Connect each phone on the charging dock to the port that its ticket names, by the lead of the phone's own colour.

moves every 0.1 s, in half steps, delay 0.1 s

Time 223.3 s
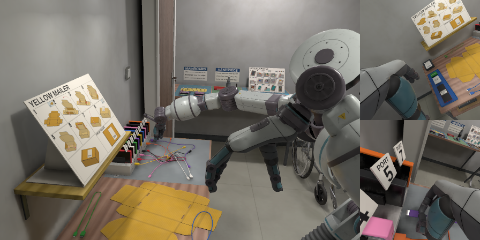C521 R462704686474596491531517594000t523550633i528565636m509556578e574610636 L539588384499600500600501493119t521514652i530370654m506370654e624606317

R502504507470498509500
R501504506474498510500t503513493i503486491
R500502503481500508500t504516491i504484489
R499500502t504515491
R499500502t503512493i503488492
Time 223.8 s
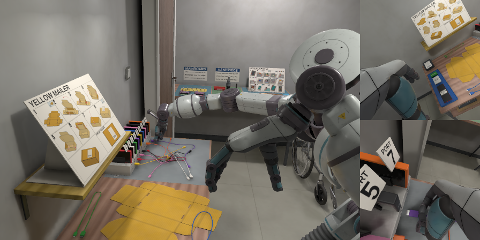C521 R463704687468590472528538588000t523550633i528565636m509556578e576612637 L539587384499600500600501493119t521514652i530370654m506370654e624606317

hold
hold
hold
R498496499505500497500
R494492498508500493500
R490492497507500495500t503513493i503486491
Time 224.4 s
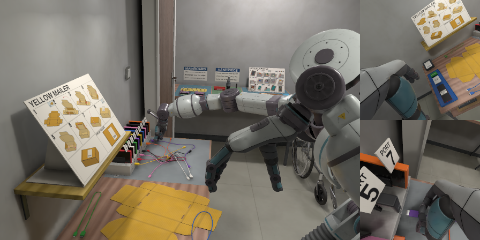C521 R463704687469591473528536589000t523550633i528565636m509556578e576612637 L539588384499600500600501492119t521514652i530370654m506370654e624606317

R488496499505500497500t503512494i503488492
R490500500
R490500503
R492500501500502497500
R490498500500504497500
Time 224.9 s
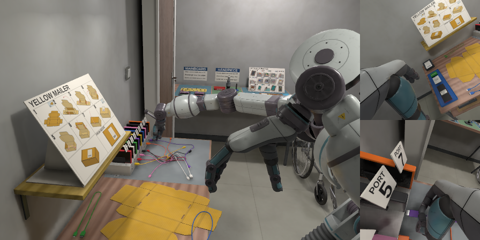C521 R460703687471593476529532590000t523550633i528565636m509556578e572613634 L539588384499600500600501493119t521514652i530370654m506370654e624606317

R491498498499506494500
R491498498499506494500t503513493i503486491
R490498497499506494500t504516491i504484489
R490498497501506496500t504518489i504482487
Rt505520487i505480485
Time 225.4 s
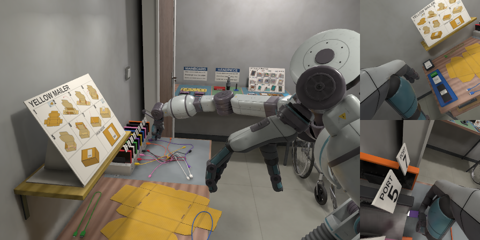C521 R459703687474594477535532588000t523550633i528565636m509556578e565614628 L539587384499600500600501492119t521514652i530370654m506370654e624606317

Rt505523486i505478484
Rt506525484i506476482
hold
hold
R487502497i506476481
R484502498
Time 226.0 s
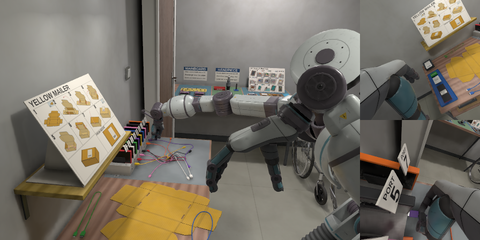C521 R459703687475594478537531588000t523551633i528565636m509556578e564614627 L539587384499600500600501492119t521514652i530370654m506370654e624606317

R478502498
R476504499
R473504499
R472504501i506475481
hold
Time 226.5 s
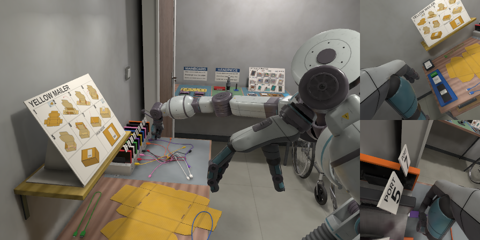C521 R458702687474594478537531588000t521551633i528566636m509556578e562616624 L540587384499600501600501492119t521514652i530370654m506370654e624606317

hold
R483502492500498500500
R484502495
hold
hold
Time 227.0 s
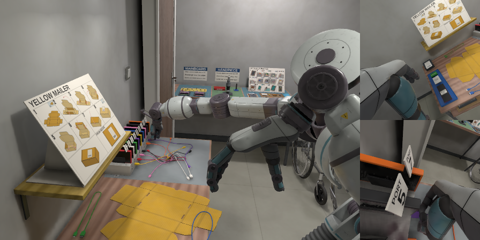C521 R457703687474594477537531588000t520552633i528566636m509556578e559617621 L540587384499600500600501492119t521514652i530370654m506370654e624606317

hold
R487500495t507515490i504483487m500500504
R490500497t505500497i501499495m500498509
R494500498t503489501i499510499m500499508
R500500500t503487502i498512500m500500508
